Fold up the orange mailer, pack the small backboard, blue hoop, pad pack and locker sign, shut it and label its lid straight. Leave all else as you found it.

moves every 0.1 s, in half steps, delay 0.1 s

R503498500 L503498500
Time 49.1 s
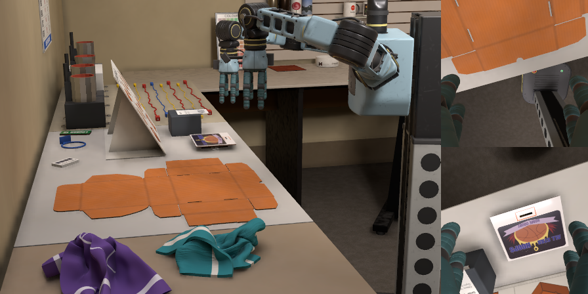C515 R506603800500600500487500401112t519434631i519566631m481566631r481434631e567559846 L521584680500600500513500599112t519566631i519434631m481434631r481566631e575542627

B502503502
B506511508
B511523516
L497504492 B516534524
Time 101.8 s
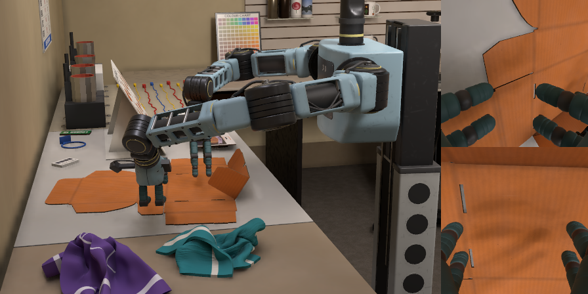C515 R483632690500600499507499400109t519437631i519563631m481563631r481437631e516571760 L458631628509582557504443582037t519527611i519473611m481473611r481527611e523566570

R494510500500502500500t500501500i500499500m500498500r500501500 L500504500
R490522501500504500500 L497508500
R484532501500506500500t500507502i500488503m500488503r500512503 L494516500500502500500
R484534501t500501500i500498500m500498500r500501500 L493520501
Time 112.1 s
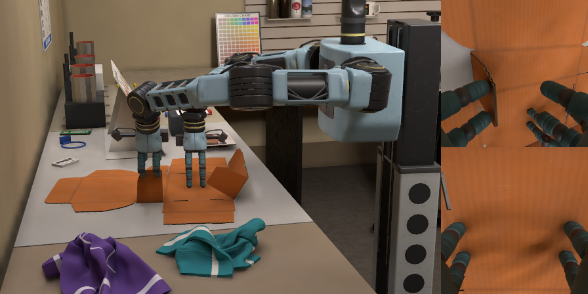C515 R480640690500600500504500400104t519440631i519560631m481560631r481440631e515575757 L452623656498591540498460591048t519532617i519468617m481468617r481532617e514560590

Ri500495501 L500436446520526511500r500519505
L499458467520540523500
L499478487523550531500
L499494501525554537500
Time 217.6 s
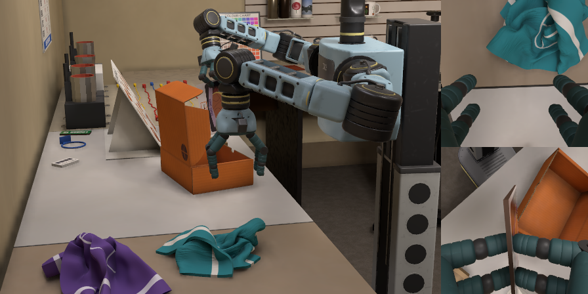C515 R497588745515591461445475420000t519491605i519504603m481506603r481493605e557563793 L506602584500600500401500488081t519549631i519452631m481452631r481548631e567564541

R514514409449444528500
R516516402448446533500
R514518398448448535500
R503524393451454535500
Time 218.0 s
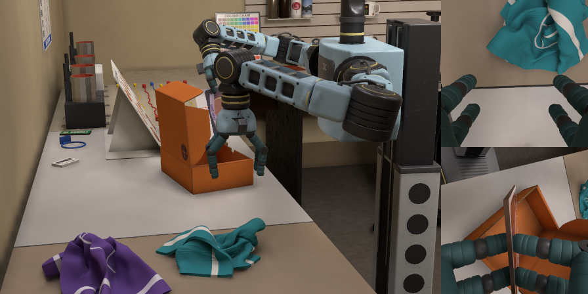C515 R500590727520577439485441420000t519491605i519504603m481506603r481493605e556565793 L506602584500600500401500488081t519549631i519452631m481452631r481548631e567564541

R484534388456462533500
R463550395470476521500e429516472
R449566410484488513500
R456580436e449506477 Le500494500
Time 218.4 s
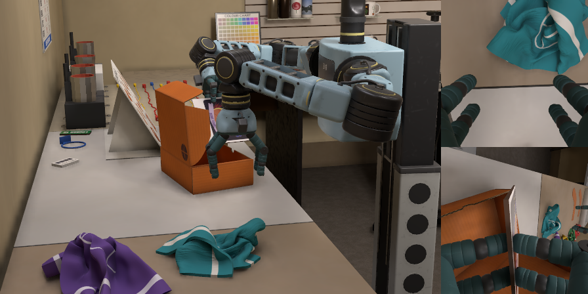C515 R498596708524563426516423439000t519491605i519504603m481506603r481493605e549570790 L506602584500600500401500488081t519549631i519452631m481452631r481548631e567564541

R473588462504500504500e458490477
R490582482e475488486
R497570494507502504500e486496492
R501554496510502504500e492506494
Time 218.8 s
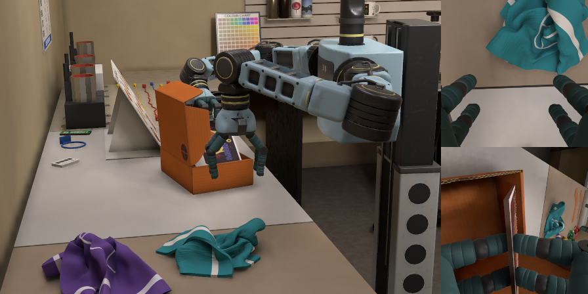C515 R491610700524563426519422440000t519491605i519504603m481506603r481493605e540569785 L506602584500600500401500488081t519549631i519452631m481452631r481548631e567564541

R504544496513502504500
R504536496517502506500
R503530500521500507500t500506496i500492494m500490494r500514484
R499530507521500507500t500503498i500495497m500494497r500511488 L503498500
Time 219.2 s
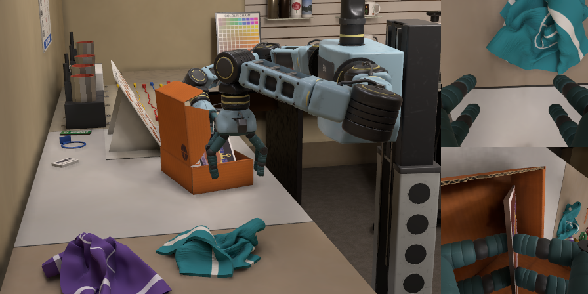C515 R491619699522568430520427435000t519491605i519504603m481506603r481493605e539570784 L506602584500600500401500488081t519549631i519452631m481452631r481548631e567564541

R497530514518500507500t500501499i500498499m500497499r500508490
R499524513t500499500i500500501m500499501r500507492
Rt500499500i500501501m500500501r500506492
Ri500501502
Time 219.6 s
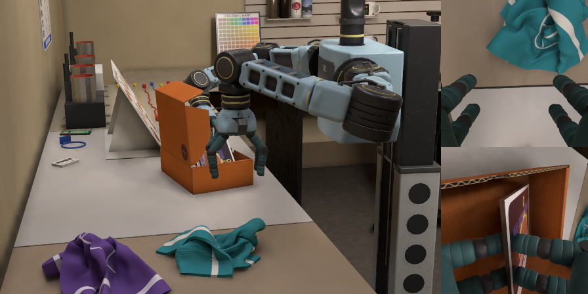C515 R491624700520576438523435428000t519490606i519505604m481506604r481492605e538570784 L506602584500600500401500488081t519549631i519452631m481452631r481548631e567564541

Rt500501499i500500501m500498500
Rt500503498i500497499m500496498r500508491
Ri500496497m500495497
R501506504504500501500t500501500i500498499m500497499r500505496
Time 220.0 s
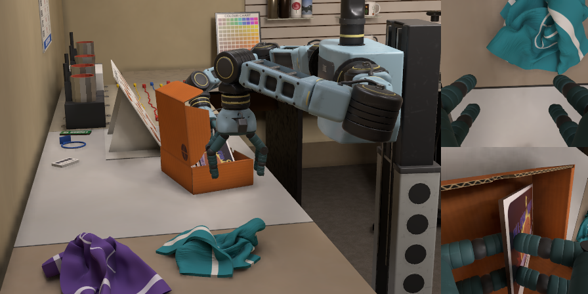C515 R491625701519576439523436427000t519490605i519506605m481508605r481492605e538570784 L506602584500600500401500488081t519549631i519452631m481452631r481548631e567564541

R499522510508500503500t500499500i500501500m500500501r500500501
R497534514514500506500t500497500i500502500m500502500r500498500
R497542514518500507500t500496500i500503500m500504500r500497499
R499544510521500507500t500498500i500501500m500502500r500500498
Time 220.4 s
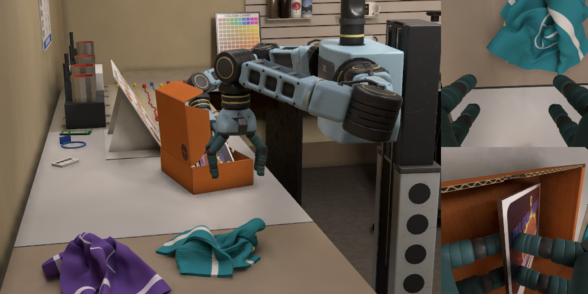C515 R490628702518579442524439425002t519489606i519507605m481508605r481491606e537570784 L506602584500600500401500488081t519549631i519452631m481452631r481548631e567564541

R501544507523500508500t500498500i500503500m500503500r500498499
R501542504523500508500t500494501i500512502m500509502r500491501
R501538501523500508500t500493502i500515504m500511503r500489502
R501534499521500507500t500492502i500516504m500512503r500486502e479492484
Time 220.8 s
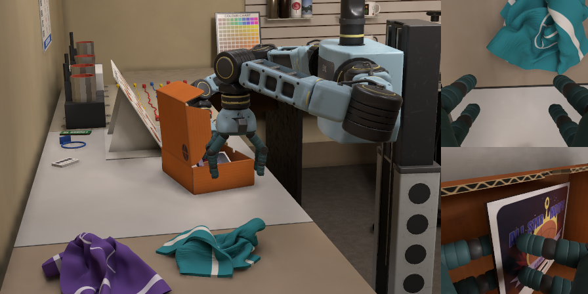C515 R490636704515586452526450417010t519485606i519511605m481512605r481487606e535571782 L506602584500600500401500488081t519549631i519452631m481452631r481548631e567564541

R503528497521500507500t500494502i500508503m500508503r500488503e477490483
R501520501521500507500t500494502i500505503m500506503r500493503e480494483
R500512506523500508500t500496502i500502502r500498502e483496486
R499506510524500507500t500495503i500503503m500504503r500497503e483494486
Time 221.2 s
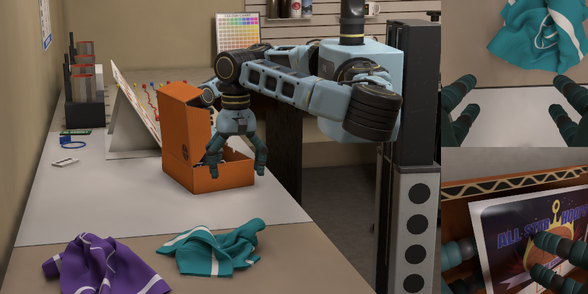C515 R490641704512592462528460413031t519477609i519524609m481523608r481476608e532570780 L506602584500600500401500488081t519549631i519452631m481452631r481548631e567564541

R499502510524500507500t500496503e482492484
R500500511523500508500t500495504i500504504m500505504r500496504e486486489
R499498513521500507500t500495504m500505505r500496504e489486492
R499496513517500506500t500490507i500509507m500511508r500491507
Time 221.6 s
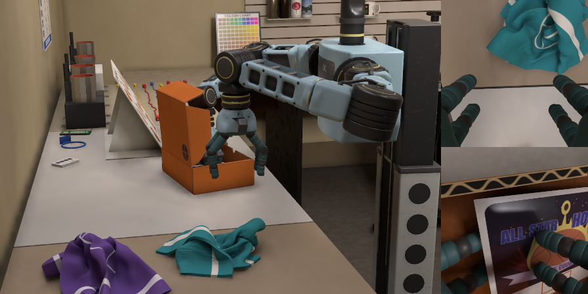C515 R489642706507597477529476408040t519472613i519528612m481527611r481472612e530569778 L506602584500600500401500488081t519549631i519452631m481452631r481548631e567564541

R497496511516500504500t500490506i500509506m500510507r500491506
R500494508511500503500t500488507i500508506m500511507r500491506
R500496506508500503500t500489505i500504502m500504502r500493504
R501496504i500501501m500500501r500495503
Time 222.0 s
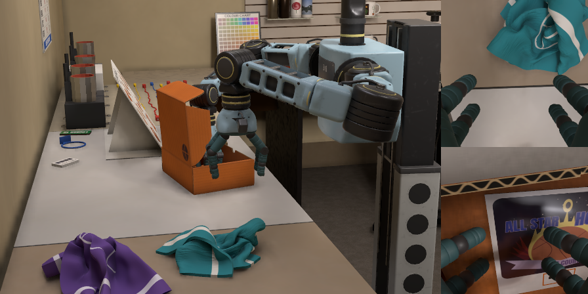C515 R488641708504599486530486406057t519464619i519537619m481538619r481464619e528567776 L506602584500600500401500488081t519549631i519452631m481452631r481548631e567564541

Rt500494502m500498499r500501500
R501500504500500500500m500498499
Rt500498500r500503498
Rt500500499
R501502501t500501499
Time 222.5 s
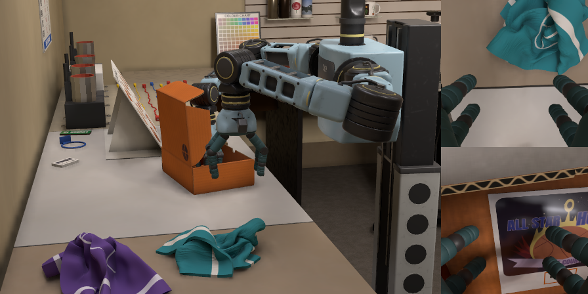C515 R488640708504599489530489405064t519457622i519538620m481538620r481462620e527566776 L506602584500600500401500488081t519549631i519452631m481452631r481548631e567564541

R503496500t500499503i500503504m500503504r500498504
R508468497503500503500t500499504
R517434497506500503500t500506498i500494496m500494496r500506496
R527396510508502503500t500509494
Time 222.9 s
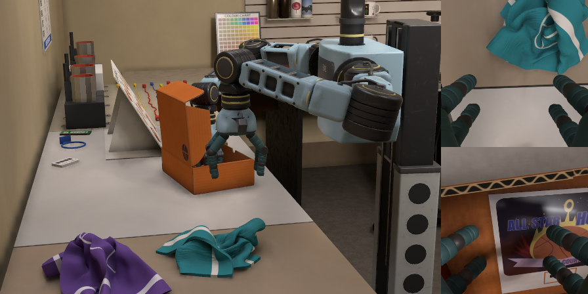C515 R489639708503599489530489405067t519457624i519540622m481540622r481461622e528566776 L506602584500600500401500488081t519549631i519452631m481452631r481548631e567564541

R533376533510504501500t500508493
R527380572510508501500t500504497i500501500m500501500r500499500
R520400610507510501500t500505498i500492497m500492497r500508497
R514428639504514499500t500501499i500500499m500500499r500500499
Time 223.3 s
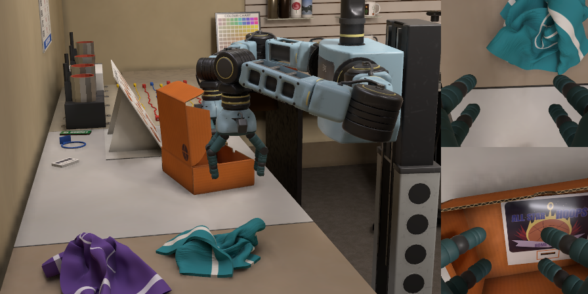C515 R493620713501600494528494404051t519466618i519533617m481533617r481467617e533560781 L506602584500600500401500488081t519549631i519452631m481452631r481548631e567564541

R513448654504516499500t500505499i500491497m500491497r500509497
R516464660504518499500t500504495i500498496m500498496r500502496
R520474661504518499500t500506496i500498499m500498499r500502499
R526484664506518497500t500509496i500487494m500487494r500513494
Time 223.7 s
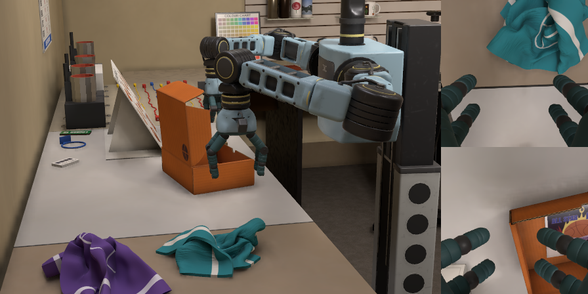C515 R495609738500600496519496402041t519470616i519528615m481527615r481473615e552561791 L506602584500600500401500488081t519549631i519452631m481452631r481548631e567564541

R528490664506516497500t500501497i500499497m500499497r500501497
R531494664504516499500t500500497
R531494661506518500500i500503498m500503498r500497498e575524507 Le497498500
R531494650506516500500t500501498i500501498m500501498r500499498
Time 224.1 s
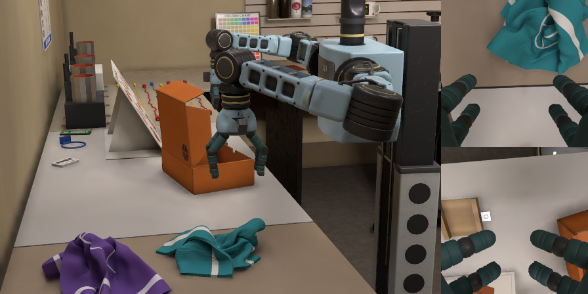C515 R499607762500600497510497401030t519476612i519522611m481522611r481478611e569564795 L506602584500600500401500488081t519549631i519452631m481452631r481548631e567564541

R527496634506514500500t500505498i500492496m500489493r500511493
R523496607504512499500t500501499i500499499m500500499r500500499
R517498582
R511498548503506500500i500503501
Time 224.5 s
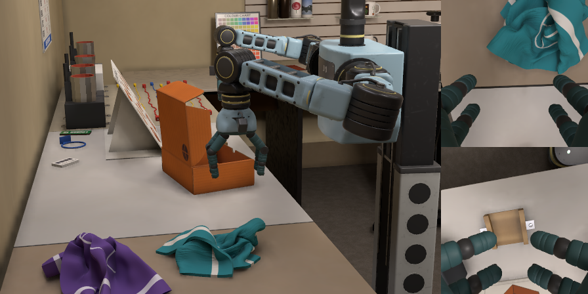C515 R504606790500600499500499400027t519477609i519521608m481519607r481481607e578567795 L506602584500600500401500488081t519549631i519452631m481452631r481548631e567564541

R507498524
hold
hold
hold
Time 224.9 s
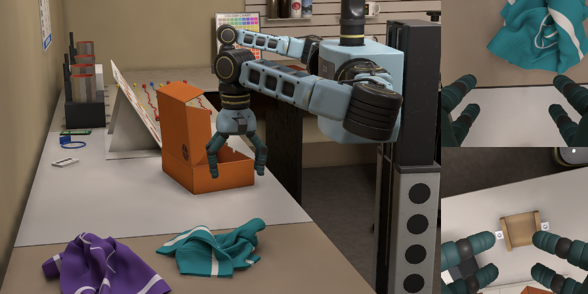C515 R505606796500600499498499400032t519476609i519523609m481524609r481476609e580568795 L506602584500600500401500488081t519549631i519452631m481452631r481548631e567564541

hold
R501492499e497496500 L503494500e500494500
R501480499e497484500 L503482500e500482500
R501466499e497472500 L501466499e499468499
R503454500e497460500 L501452499e497460500
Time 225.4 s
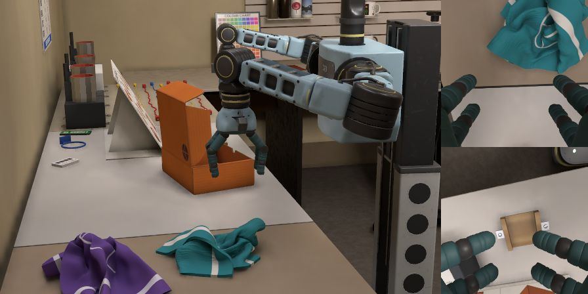C515 R505605796500600500498500400032t519476609i519524609m481524609r481476609e580567795 L506601584500600500401500488081t519549631i519452631m481452631r481548631e567563541

R503446500e497456500 L501446499e496456501
R503446500e497454500 L503448500e497456500
R501452499e497456500 L503452500e499456501
R501456499e497456500 L503456500e500458500
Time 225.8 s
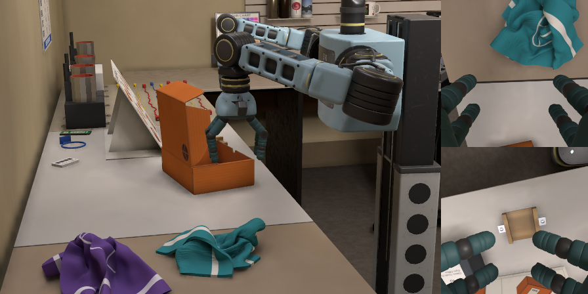C515 R505598796500600500498500400032t519476609i519524609m481524609r481476609e579560795 L506594584500600500401500488081t519549631i519452631m481452631r481548631e567555541

R501458499e497458500 L501458499e500458500
R503456500e497458500 L501458499e500458500
R503458500e500458500 L501460499e500458500
R503458500e500458500 L503460500e500460500
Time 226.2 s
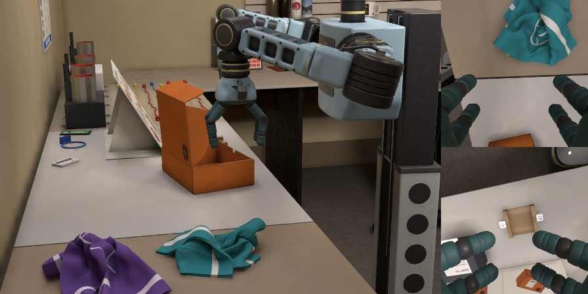C515 R505590796500600500498500400032t519476609i519524609m481524609r481476609e579552795 L506586584500600500401500488081t519549631i519452631m481452631r481548631e567548541

R501462499e500460500 L503462500e500462500
R501462499e499462499 L503462500e500462500
R501458499e497460500 L501458499e500460500
R501456499e497460500 L501458499e500460500
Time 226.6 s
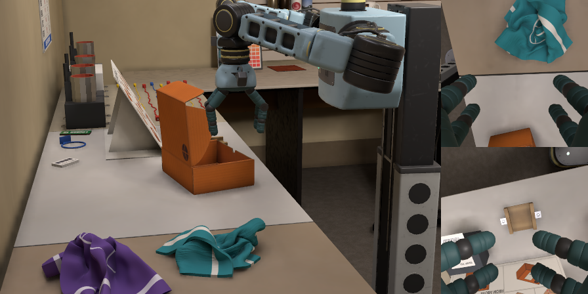C515 R505582796500600500498500400032t519476609i519524609m481524609r481476609e579545795 L506578584500600500401500488081t519549631i519452631m481452631r481548631e567541541

R503460500e500460500 L501460499e500462500
R503464500e500462500 L503464500e500464500
R503464500e500464500 L503464500e500464500
R501464499e499464499 L503464500e500464500
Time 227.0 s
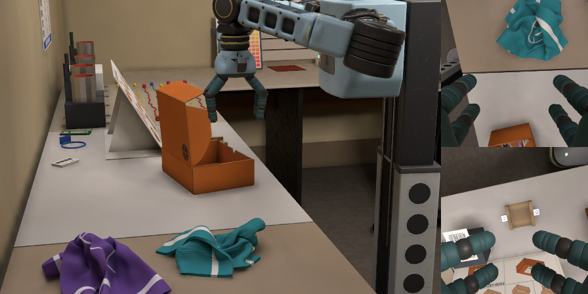C515 R505576796500600500498500400032t519476609i519524609m481524609r481476609e579538795 L506572584500600500401500488081t519549631i519452631m481452631r481548631e567534541

R501462499e499464499 L501462499e500464500
R503462497e500462500 L503462497e500462500
R504464499e500462500 L503466497e500462500
R503474500e503462500 L503474500e503464500
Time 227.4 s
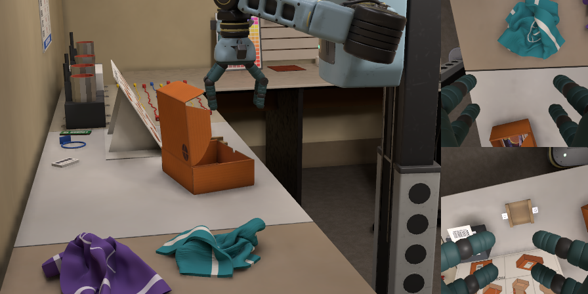C515 R505570796500600500498500400032t519476609i519524609m481524609r481476609e579532795 L506566584500600500401500488081t519549631i519452631m481452631r481548631e567528541

R503486500 L503486500
hold
hold
hold
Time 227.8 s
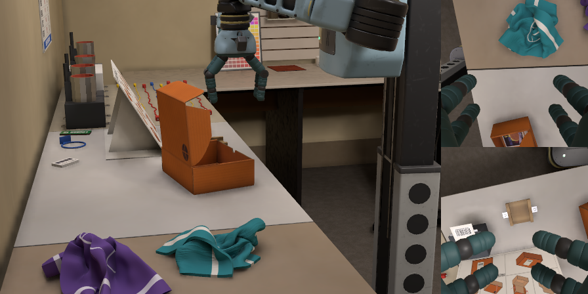C515 R505566796500600500498500400032t519476609i519524609m481524609r481476609e580527795 L506562584500600500401500488081t519549631i519452631m481452631r481548631e567523541

B500499501
B500495504
B501488510
B502481517
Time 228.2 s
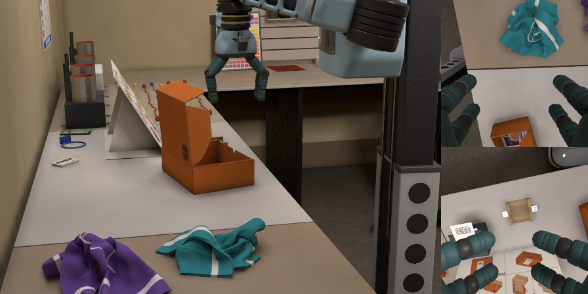C515 R504566796500600500499500400032t519476609i519524609m481524609r481476609e579527796 L506562584500600500401500487081t519549631i519452631m481452631r481548631e568523542

B503474523
B503468528
B504462533
B504457538
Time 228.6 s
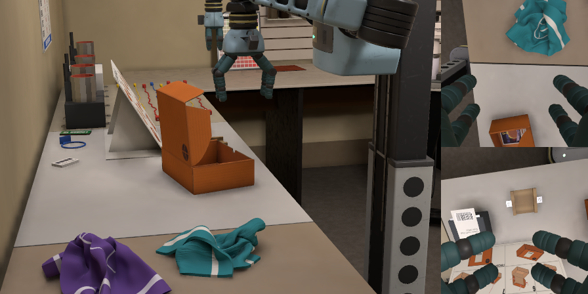C515 R492566801500600500506500400032t519476609i519524609m481524609r481476609e569527805 L511562590500600500402500480081t519549631i519452631m481452631r481548631e574523551

B505452543
B506447547
B507443550
B507441553
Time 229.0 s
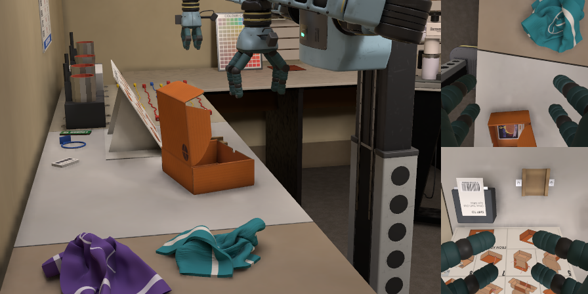C515 R472566808500600500519500402032t519476609i519524609m481524609r481476609e548527821 L519562601500600500406500467081t519549631i519452631m481452631r481548631e586523570

B508439555
B508437556
B508435557
B508435557
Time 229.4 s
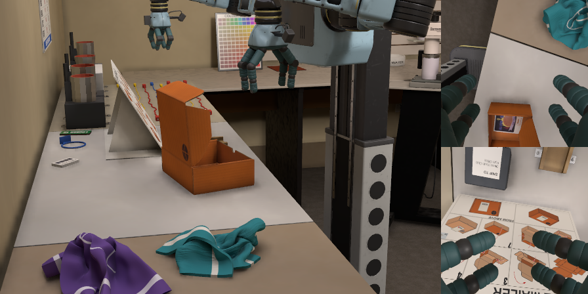C515 R445566812500600500536500407032t519476609i519524609m481524609r481476609e518527838 L526562616500600500413500451081t519549631i519452631m481452631r481548631e597523596

B508437556
B508439555
B507440553
B507443550
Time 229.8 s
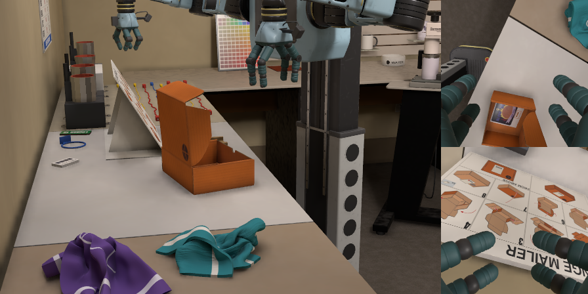C515 R417566812500600500551500414032t519476609i519524609m481524609r481476609e485527850 L530562633500600500422500437081t519549631i519452631m481452631r481548631e604523625

B506447547
B506451543
B505456539
B504462534
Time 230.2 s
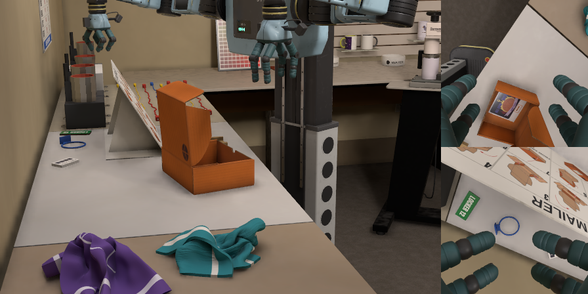C515 R394566808500600500562500422032t519476609i519524609m481524609r481476609e456527855 L531562646500600500432500427081t519549631i519452631m481452631r481548631e606523650

B503468529
B502474523
B502480517
B501487511
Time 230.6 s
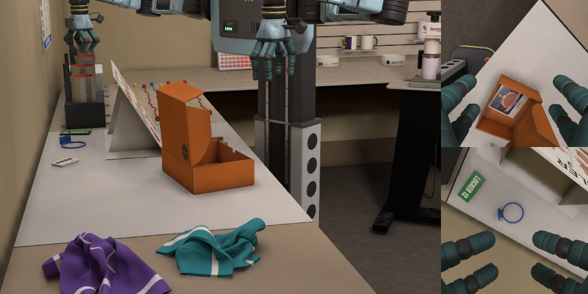C515 R383566805500600500568500427032t519476609i519524609m481524609r481476609e437527856 L531562654500600500437500422081t519549631i519452631m481452631r481548631e606523666

B500494506
hold
hold
hold
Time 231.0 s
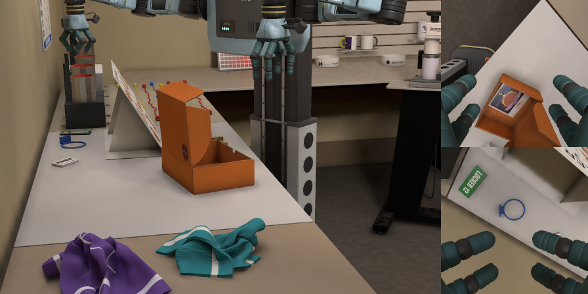C515 R380566804500600500570500428032t519476609i519524609m481524609r481476609e433527856 L532562656500600500439500421081t519549631i519452631m481452631r481548631e605523670

hold
hold
R490522504
R479544504
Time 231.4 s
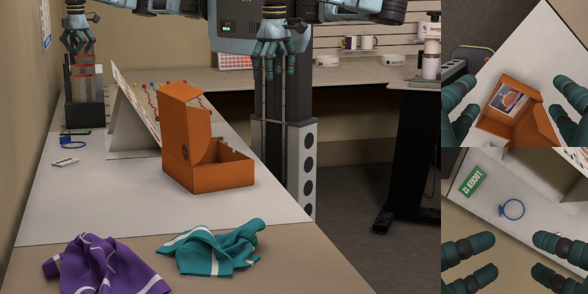C515 R380566804500600500570500428032t519476609i519524609m481524609r481476609e433527856 L532562656500600500439500421081t519549631i519452631m481452631r481548631e605523669

R467572504
R458590506
R452602506
R451606507500498503500
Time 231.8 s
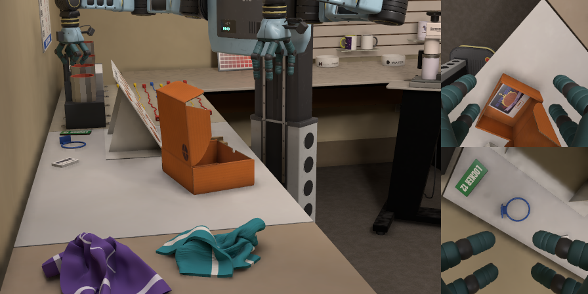C515 R374579804501600500570499428032t519476609i519524609m481524609r481476609e431527855 L532562655500600500439500421081t519549631i519452631m481452631r481548631e605523669

R455608506
R460608506500498503500
R467610507
R475612506
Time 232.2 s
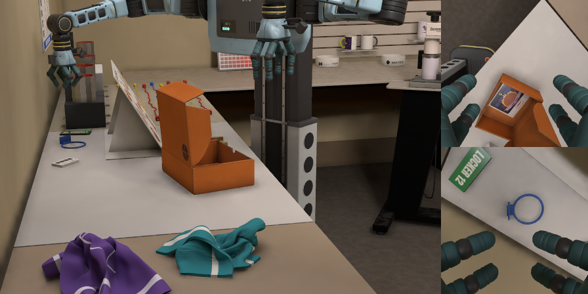C515 R366596805501600500570499429032t519476609i519524609m481524609r481476609e426527850 L532562656500600500439500421081t519549631i519452631m481452631r481548631e605523669

R482616504
R489616503
R494608503
R499594501e476518456
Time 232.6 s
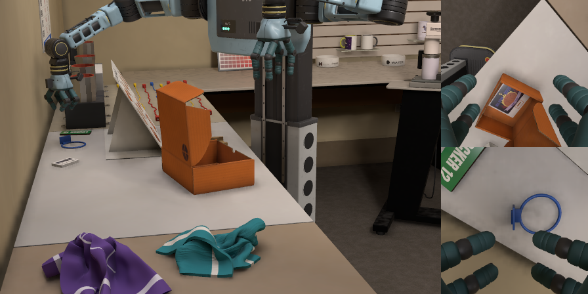C515 R362616805501600500570499429032t519476609i519524609m481524609r481476609e421529842 L532562656500600500439500421081t519549631i519452631m481452631r481548631e605523669

R501576501
R501556501
R501534501
hold
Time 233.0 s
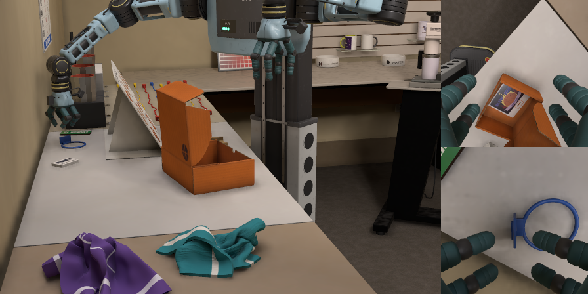C515 R362631805501600500570500429032t519476609i519524609m481524609r481476609e417532835 L532562655500600500439500421081t519549631i519452631m481452631r481548631e605523669

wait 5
R503498500
hold
hold
R503520500500502500500
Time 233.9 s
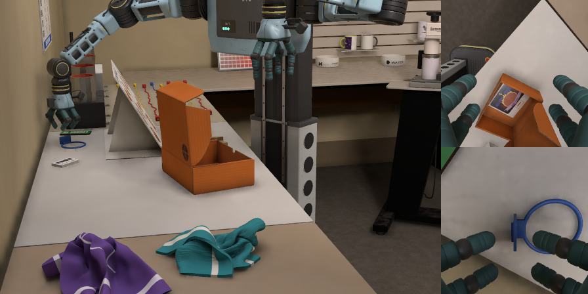C515 R362632805500600500570500429032t519476609i519524609m481524609r481476609e417533834 L532562656500600500439500421081t519549631i519452631m481452631r481548631e605523669

R503540500t500501500i500499500m500499500r500501500
R503552500500502500500t500503499i500496498m500496498r500504498
R503548500t500505500i500495500m500495500r500505500
R503536500t500502499i500497499m500497499r500503499
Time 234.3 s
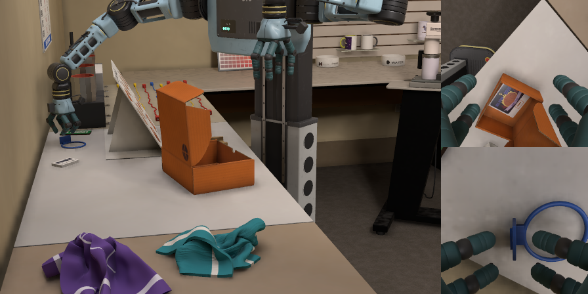C515 R362638805500600500570500428030t519476609i519523609m481523609r481477609e416535831 L532562656500600500439500421081t519549631i519452631m481452631r481548631e605523669

R503524500t500504498i500493497m500494497r500506497
R501512501t500501500i500498500m500498500r500502500
Rt500504499i500494498m500494498r500506498
Rt500500501i500499501m500499501r500501501
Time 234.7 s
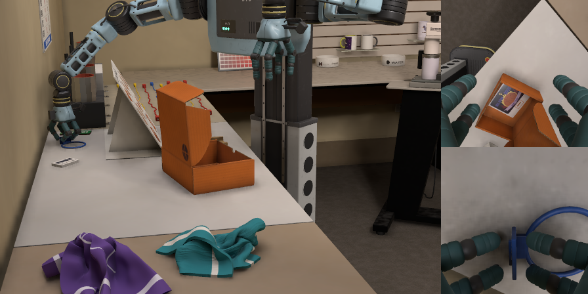C515 R362643805500600500570500428021t519480608i519518607m481519607r481481607e415538828 L532562655500600500439500421081t519549631i519452631m481452631r481548631e605523669

Rt500503498i500495498m500495498r500505498
Rt500504501i500497502m500497502r500503502
Ri500497502
Rt500503502i500497502m500497502r500503502
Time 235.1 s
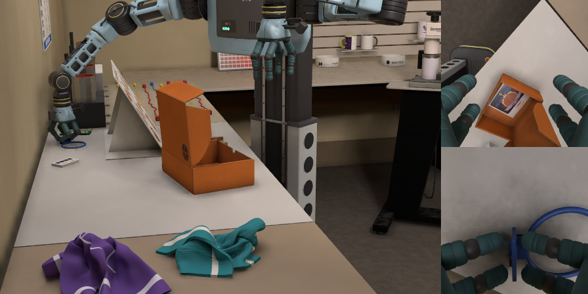C515 R362644805500600500570500428013t519484608i519513607m481514607r481486607e415538828 L532562655500600500439500421081t519549631i519452631m481452631r481548631e605523669

Rt500504501i500496501m500496501r500504501
Rt500504501i500495501m500496501r500504501
Rt500505500i500495500m500496500r500504500
Rt500505500i500495500m500495500r500505500
